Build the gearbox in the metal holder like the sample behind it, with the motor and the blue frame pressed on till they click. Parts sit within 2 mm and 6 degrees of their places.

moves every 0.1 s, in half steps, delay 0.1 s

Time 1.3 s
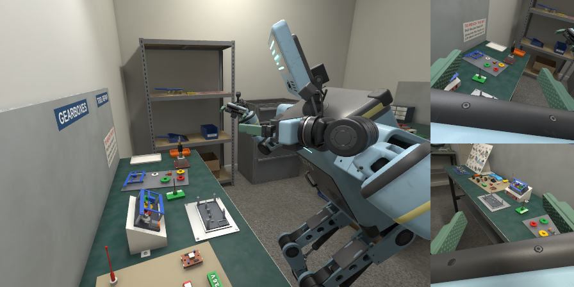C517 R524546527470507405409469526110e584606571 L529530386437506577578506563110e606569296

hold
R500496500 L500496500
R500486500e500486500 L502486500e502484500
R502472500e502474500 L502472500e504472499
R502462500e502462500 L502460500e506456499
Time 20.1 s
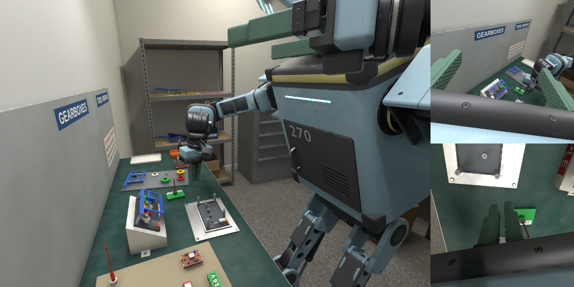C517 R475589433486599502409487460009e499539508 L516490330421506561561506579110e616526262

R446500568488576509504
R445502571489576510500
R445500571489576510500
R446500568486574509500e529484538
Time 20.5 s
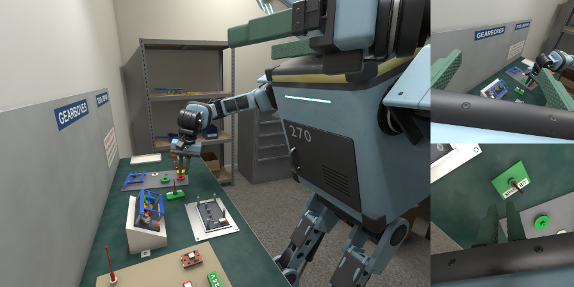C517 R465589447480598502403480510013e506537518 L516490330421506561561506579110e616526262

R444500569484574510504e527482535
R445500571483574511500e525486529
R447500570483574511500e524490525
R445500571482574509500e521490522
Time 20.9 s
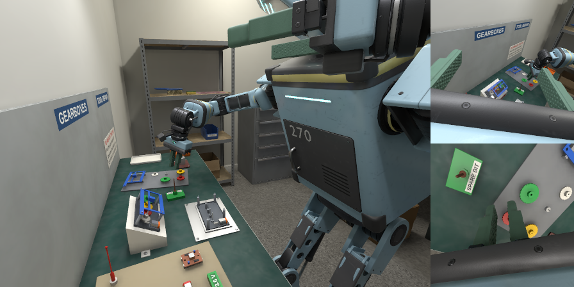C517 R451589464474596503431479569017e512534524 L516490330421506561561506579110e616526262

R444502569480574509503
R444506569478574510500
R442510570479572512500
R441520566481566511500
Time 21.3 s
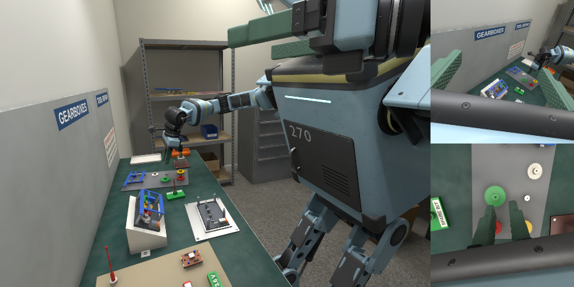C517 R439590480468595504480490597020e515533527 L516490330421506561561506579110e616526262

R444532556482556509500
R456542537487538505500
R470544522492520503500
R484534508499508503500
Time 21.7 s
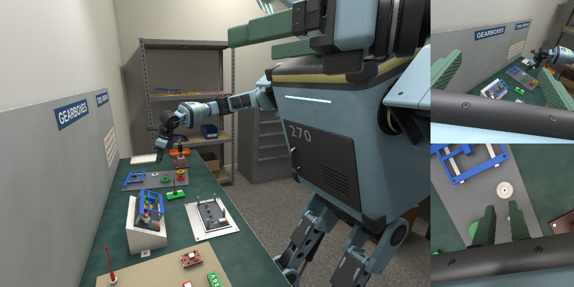C517 R430597488466594504509499600020e514537525 L516490330421506561561506579110e616526262

R492518503501502502500
R497508499
hold
hold
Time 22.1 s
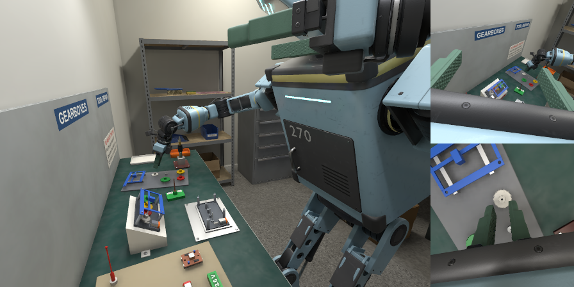C517 R428601489465594504512500599020e514538525 L516490330421506561561506579110e616526262

hold
R494516500
R486532503
R486536503
R485530501
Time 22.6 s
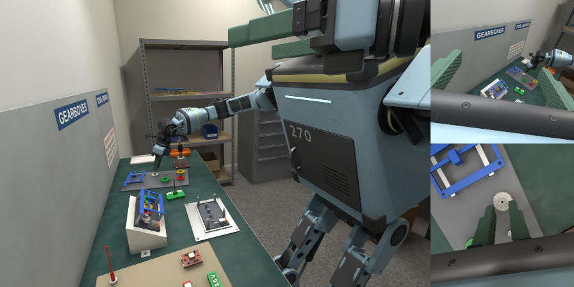C517 R426606489465594504511500599020e512541522 L516490330421506561561506579110e616526262

R490522502
R496514499
R498506501
hold
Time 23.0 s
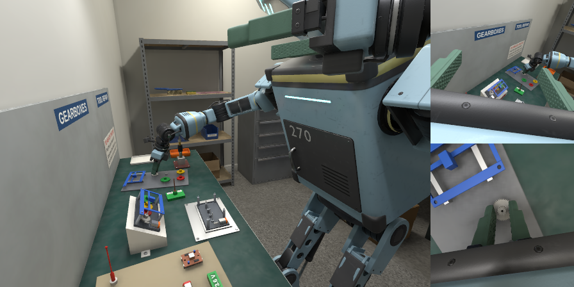C517 R424609489465594504511500599020e511542521 L516490330421506561561506579110e616526262

hold
R500500500500500500488
hold
hold
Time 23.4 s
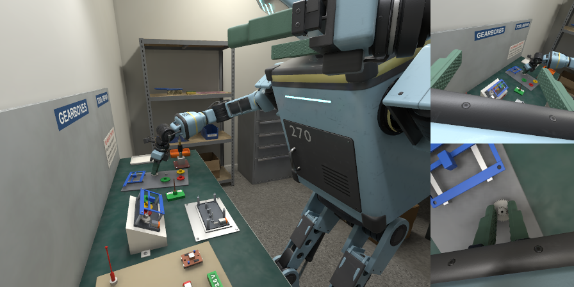C517 R424610489465594504511500599011e511542521 L516490330421506561561506579110e616526262

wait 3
R500478500
R501452497
R507428489
R517416477500498500500
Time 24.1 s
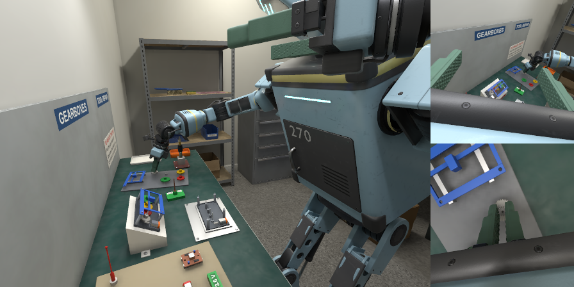C517 R425600488465594504511500599010e512539523 L516490330421506561561506579110e616526262

R532418459
R546430439499496498500e502474510
R556454426499494498500
R563472420
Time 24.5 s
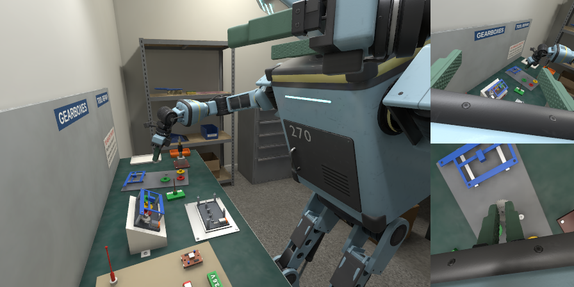C517 R434585476465594503508500600010e513534525 L516490330421506561561506579110e616526262

R567488414499496498500
R568496412499494498500
R569500413500494500500
R569502413499494498500
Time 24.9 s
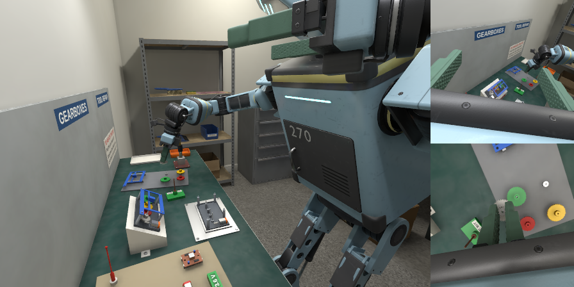C517 R449583458465593502505500600010e510537522 L516490330421506561561506579110e616526262

R567502414499494498500e472518463
R567500414499494498500
R567498414500494500500
R567500414500494500500
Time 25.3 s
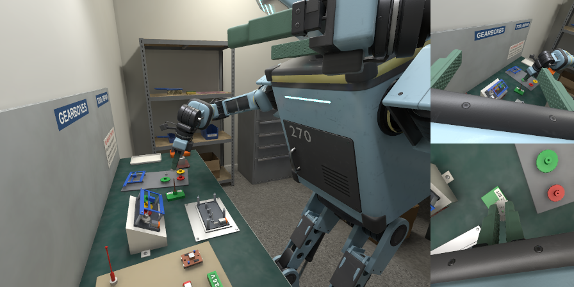C517 R462584441465594501501500600010e504542513 L516490330421506561561506579110e616526262

R567502414499494498500
R567500414499494498500
R567500414e468524416
R567504416500496500500e463500416
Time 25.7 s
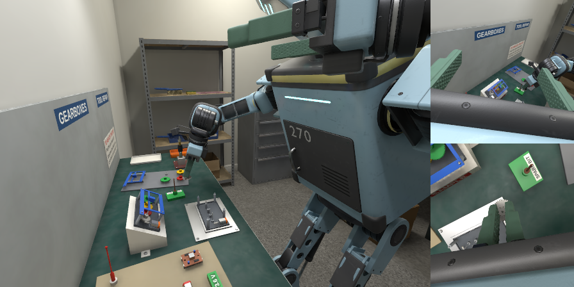C517 R478584420465594499497500600010e497549496 L516490330421506561561506579110e616526262

R563508420499494498500e462478418
R558516426501494497500e466474419
R553530434e474482422
R547544443500496500500e484496433
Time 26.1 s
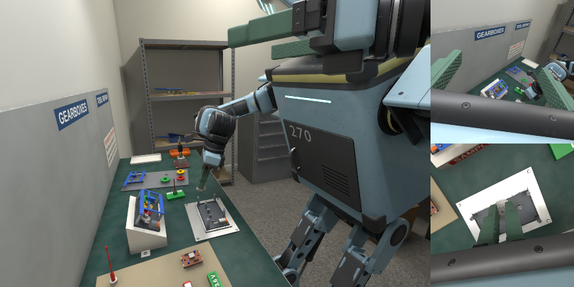C517 R491588403465594499493499600010e489544478 L516490330421506561561506579110e616526262

R531550463e498514458
R517548481e507522483
R506538494
R499520498
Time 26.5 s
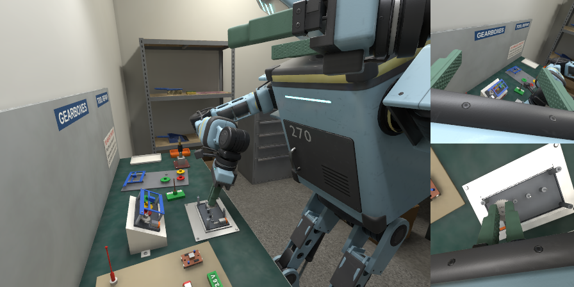C517 R495597398465594498492499600010e490548472 L516490330421506561561506579110e616526262

R500508500
hold
hold
hold
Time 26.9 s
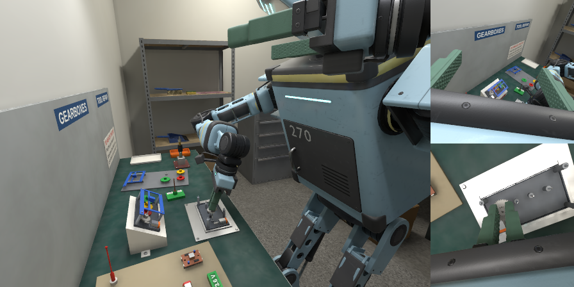C517 R495599398465594498492499600010e490548472 L516490330421506561561506579110e616526262

R500502500
R500506500501500502500
R500508500
R500510500
R500510500
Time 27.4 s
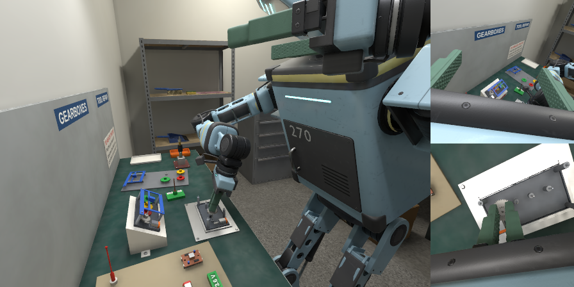C517 R495600398464593498492499600010e490549472 L516490330421506561561506579110e616526262

R500512500
R500512500
R500512500
R500512500
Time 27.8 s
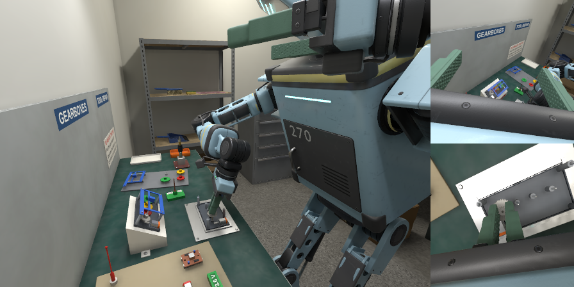C517 R495603398464593498492499600010e491550472 L516490330421506561561506579110e616526262

R500512500
R502510499
R500510500
R500512500
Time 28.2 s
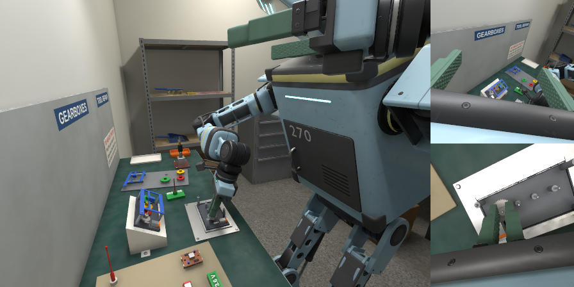C517 R495605398464593498492499600010e491551472 L516490330421506561561506579110e616526262

R501512502
R500510500
R502510499
R502508499
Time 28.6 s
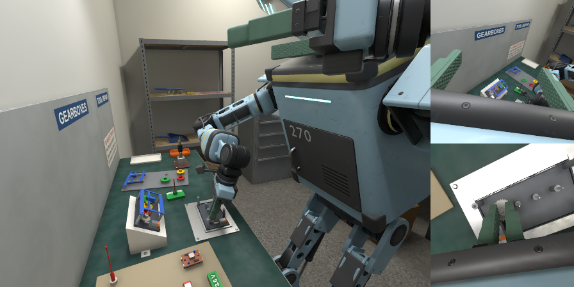C517 R495608398464593498492499600010e492553472 L516490330421506561561506579110e616526262

hold
hold
R501500502500500500506
hold
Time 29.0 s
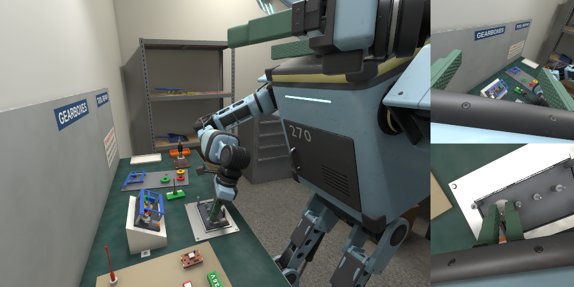C517 R495608398464593498492499600016e492553472 L516490330421506561561506579110e616526262

R500500500
hold
hold
R500480500
R499460503
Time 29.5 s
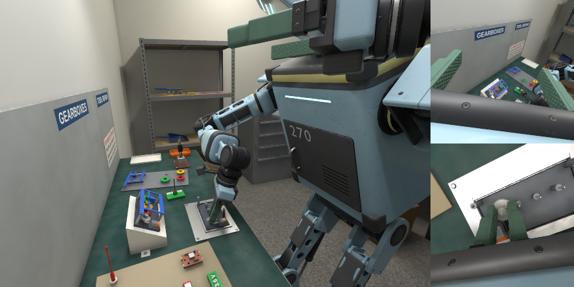C517 R495607398464593498492499600016e492552472 L516490330421506561561506579110e616526262

R490446519500498500500
R482446538e488460545
R472458563499496498500e497458573
R464480583499494498500e513464600
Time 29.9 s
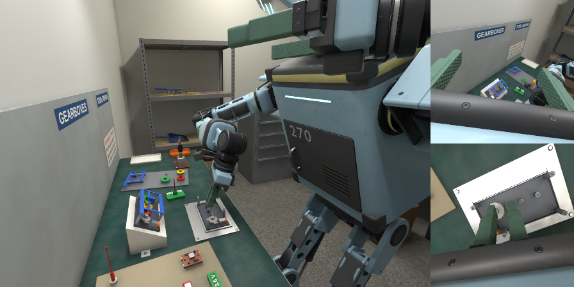C517 R492596406465594497490499599016e490545482 L516490330421506561561506579110e616526262

R461492591501494497500
R461496591501492497503
R461498591499492498500
R461500591499494498500
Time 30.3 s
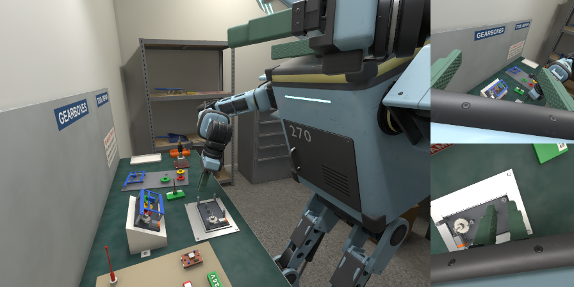C517 R483595426466594495484499599019e498538506 L516490330421506561561506579110e616526262

R461500593501494497500
R461500591502494499500e555462580
R461500591500494500500e558460573
R462500588499494498500
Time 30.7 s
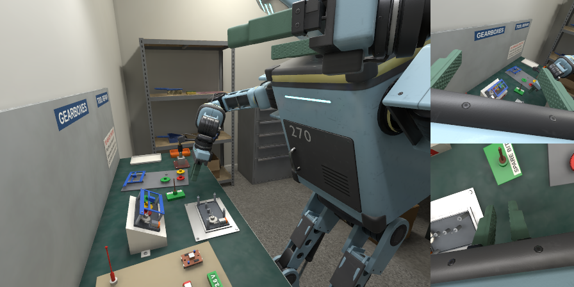C517 R475595446468595494480499598019e510530524 L516490330421506561561506579110e616526262

R462502588499494498500
R461502586499494498503
R463504581502494499500
R466506576502496499500
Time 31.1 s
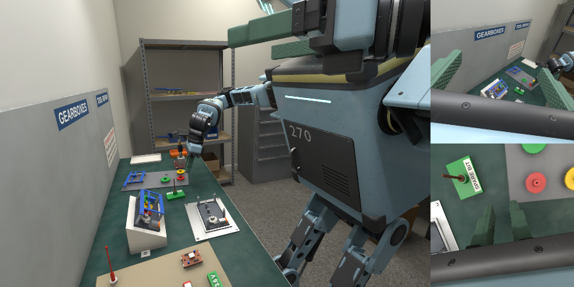C517 R467595465470595493475500597022e522525534 L516490330421506561561506579110e616526262

R471512560500496500500
R476514540
R486514520
R495512504
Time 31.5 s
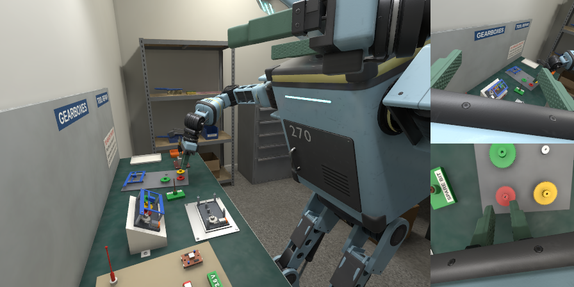C517 R462598475470595492473500596022e525524536 L516490330421506561561506579110e616526262

R499508498
hold
hold
R494516500
R487532498
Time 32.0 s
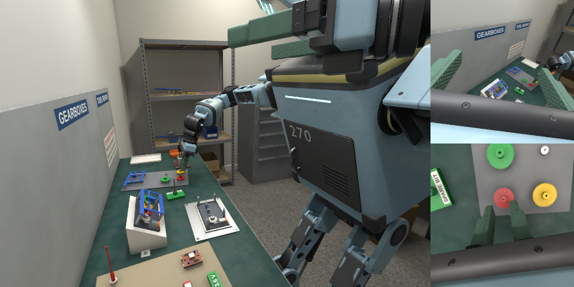C517 R461599475470595492473500596022e524524535 L516490330421506561561506579110e616526262

R485538499
R487534498
R491524499
R496514499
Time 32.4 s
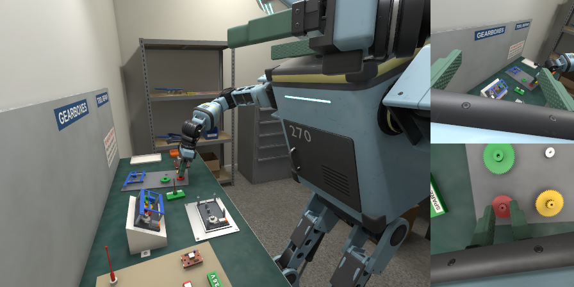C517 R458607474470595492473500596022e521527533 L516490330421506561561506579110e616526262

R499506498
R500502500
hold
R501500502499500498486
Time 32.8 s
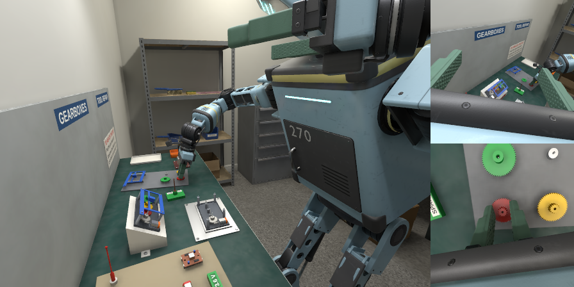C517 R458608474470595492473500596022e521528533 L516490330421506561561506579110e616526262

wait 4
R500500500500500500497
hold
hold
R499480498
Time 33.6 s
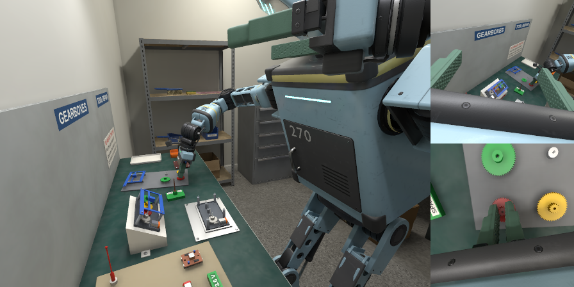C517 R458608474471595491473500596010e521528533 L516490330421506561561506579110e616526262

R502460493502496499500
R514446469502486499500
R529446445501474497500
R539460424503466497500e475494484
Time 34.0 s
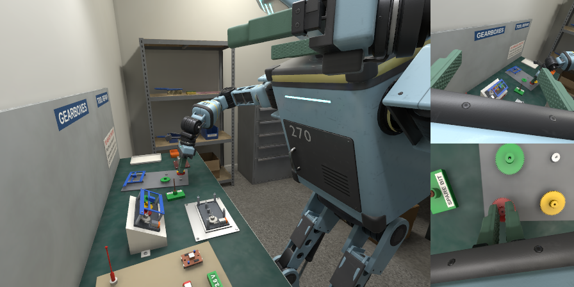C517 R462596466473596489461500592010e521526533 L516490330421506561561506579110e616526262

R545478412502460495500
R546488405502458495500
R547496406501456496500
R549498406499456498500
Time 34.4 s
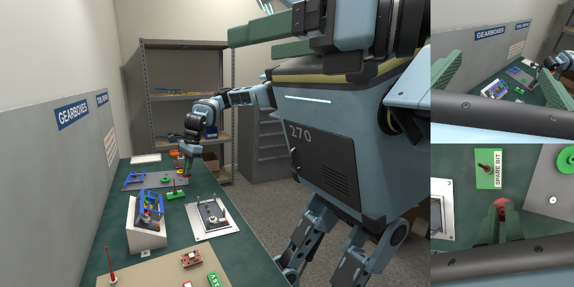C517 R472594445481597483433500574010e512528526 L516490330421506561561506579110e616526262

R551500405499456498500
R547500406497458499500e453514447
R547500406497458499500e452510443
R548500408496458501500
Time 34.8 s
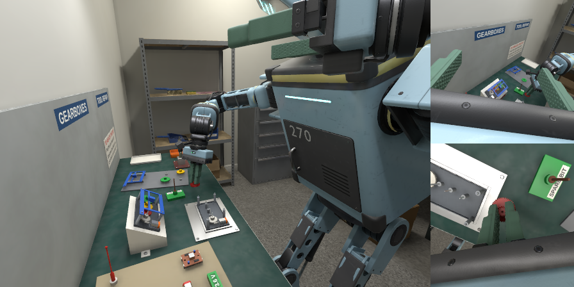C517 R483594425488597477413500549010e502531515 L516490330421506561561506579110e616526262

R546502411496458499500
R544502416496460499500
R540506424494464502500
R531514440494474502500
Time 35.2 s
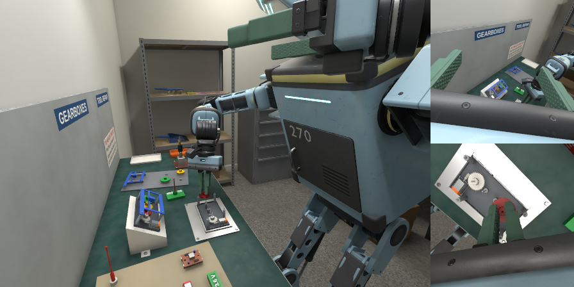C517 R491595408494596472403501524010e494536501 L516490330421506561561506579110e616526262

R522518460496482501500
R512518481
R502514495
R500506500500500500500
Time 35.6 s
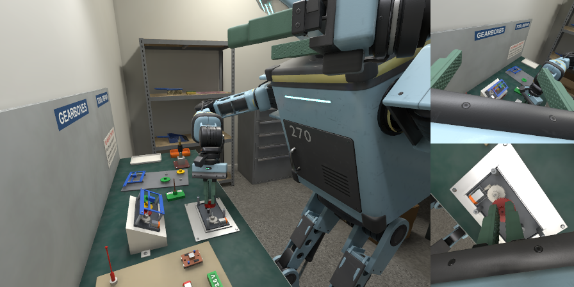C517 R494599403495595471401500517010e493539496 L516490330421506561561506579110e616526262

R500502500
hold
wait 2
R500504500
R502508499
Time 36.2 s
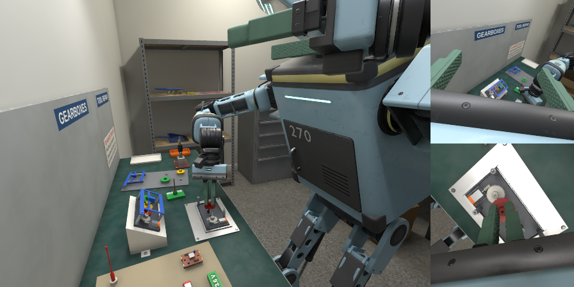C517 R494599403495595471401500516010e493539496 L516490330421506561561506579110e616526262

R502510499501498502500e499498496
R500510500
R500510500500500500500
R500512500
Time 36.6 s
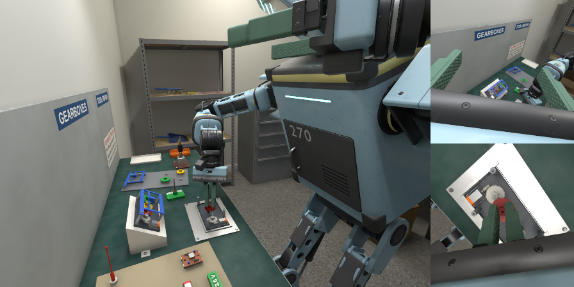C517 R494602403495596471401500516010e493539495 L516490330421506561561506579110e616526262

R500512500
R500512500
R500510500
R500510500
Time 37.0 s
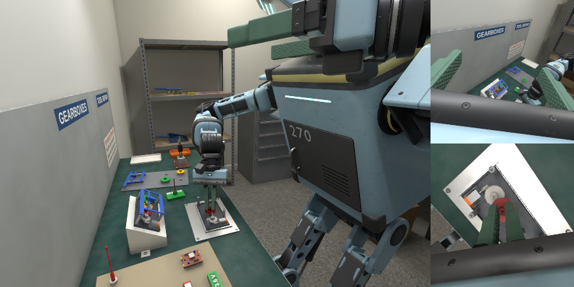C517 R494604403495596471401500516010e493541495 L516490330421506561561506579110e616526262

R500512500
R500512500
R500510500
R500510500
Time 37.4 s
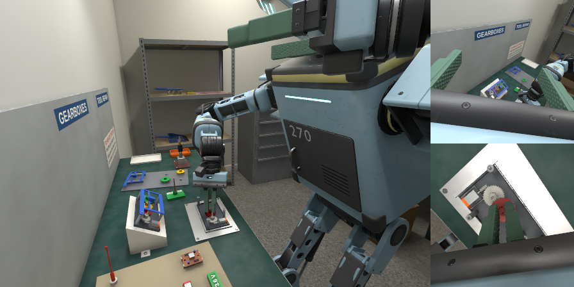C517 R494607403495596471401500516010e494542495 L516490330421506561561506579110e616526262

hold
hold
R500500500
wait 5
R500500500500500500506
hold
